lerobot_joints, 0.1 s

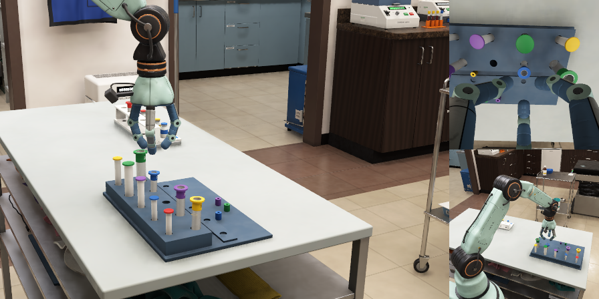R joints 27 33 91 4 51 -90, 480 -245 142, 1 0 -100, 48 88 0, 34, tips 0 -25 147, 22 12 146, -22 12 147. Torso joints 302. Base. Camera 1 -1417 540, 46 83 -31, 88 -48 2
{"j1.pos": 26.9, "j2.pos": 32.5, "j3.pos": 91.3, "j4.pos": 3.6, "j5.pos": 50.6, "j6.pos": -90.3, "grip.pos": 24, "thumb_x.pos": 0.0, "thumb_y.pos": -25.1, "thumb_z.pos": 146.7, "index_x.pos": 21.5, "index_y.pos": 12.4, "index_z.pos": 146.4, "middle_x.pos": -21.9, "middle_y.pos": 12.2, "middle_z.pos": 147.0, "t1.pos": 302.0, "forward.pos": 0.0, "left.pos": 0.0, "turn_left.pos": 0.0}

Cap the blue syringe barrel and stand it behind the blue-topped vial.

{"j1.pos": 26.8, "j2.pos": 33.4, "j3.pos": 91.4, "j4.pos": 3.6, "j5.pos": 49.5, "j6.pos": -90.4, "grip.pos": 24, "thumb_x.pos": 0.0, "thumb_y.pos": -25.2, "thumb_z.pos": 146.7, "index_x.pos": 20.9, "index_y.pos": 12.1, "index_z.pos": 145.6, "middle_x.pos": -22.1, "middle_y.pos": 12.2, "middle_z.pos": 146.9, "t1.pos": 302.0, "forward.pos": 0.1, "left.pos": 0.1, "turn_left.pos": 0.0}
